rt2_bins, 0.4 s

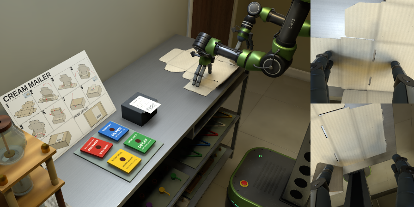R 392 -164 58, -1 -11 -99, -20 -97 11, 126, tips 0 -75 145, 12 74 147, -12 74 147. L 477 129 17, 6 1 -100, -2 -100 -1, 126, tips 0 75 146, 12 -74 146, -12 -74 147. Base. Camera -122 1429 891, 46 -66 -59, -82 -57 0

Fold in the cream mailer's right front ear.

0 159 95 125 137 125 106 0 128 128 128 128 128 128 128 128 128 140 156 151 126 131 152 0 128 129 128 128 128 128 128 128 128 128 128 128
